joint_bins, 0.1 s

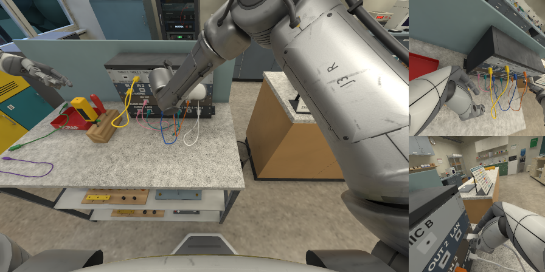R joints 123 10 -123 92 89 -81 -156, 715 31 1058, 71 0 -71, -1 -100 0, 5, tips 16 33 135, 17 59 136, 7 48 68, -11 47 60. L joints 77 82 -90 40 -23 93 -172, 615 528 1165, -32 -85 -42, -81 1 59, 15, tips 15 -29 134, 17 -73 135, 7 -47 80, -11 -43 71. Torso joints 714. Base. Head 0 48. Camera 135 4 1410, 67 0 -74, 0 -100 0

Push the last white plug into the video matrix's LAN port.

128 128 128 128 128 128 128 0 128 128 128 128 128 128 128 128 128 128 128 128 128 128 128 128 128 128 128 38 128 128 128 128 128 128 128 128 128 128 128 128 128 128 128 128 128 128
